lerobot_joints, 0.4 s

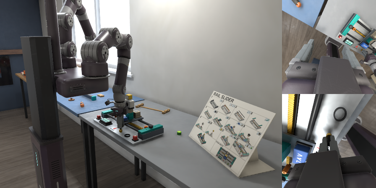R joints -31 64 23 116 -1 -23 86, 258 -70 56, 0 0 -100, -82 -58 0, 11. L joints 34 0 30 116 0 34 -14, 303 353 351, 0 0 -100, 34 -94 0, 85. Torso joints 878. Base. Camera -411 -1140 567, 59 77 -24, 79 -61 -1
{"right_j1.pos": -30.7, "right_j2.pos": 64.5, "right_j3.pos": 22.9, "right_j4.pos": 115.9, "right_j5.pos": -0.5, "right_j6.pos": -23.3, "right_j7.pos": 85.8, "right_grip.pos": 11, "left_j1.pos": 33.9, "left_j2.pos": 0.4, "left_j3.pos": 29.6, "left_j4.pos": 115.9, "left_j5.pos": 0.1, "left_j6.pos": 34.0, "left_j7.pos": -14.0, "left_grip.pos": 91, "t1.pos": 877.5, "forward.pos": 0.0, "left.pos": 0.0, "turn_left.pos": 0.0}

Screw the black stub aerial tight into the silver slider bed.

{"right_j1.pos": -30.4, "right_j2.pos": 64.4, "right_j3.pos": 22.8, "right_j4.pos": 115.9, "right_j5.pos": -0.5, "right_j6.pos": -23.1, "right_j7.pos": 86.1, "right_grip.pos": 29, "left_j1.pos": 33.9, "left_j2.pos": 0.5, "left_j3.pos": 29.6, "left_j4.pos": 115.8, "left_j5.pos": 0.1, "left_j6.pos": 34.0, "left_j7.pos": -13.9, "left_grip.pos": 91, "t1.pos": 877.6, "forward.pos": -0.1, "left.pos": 0.0, "turn_left.pos": 0.0}
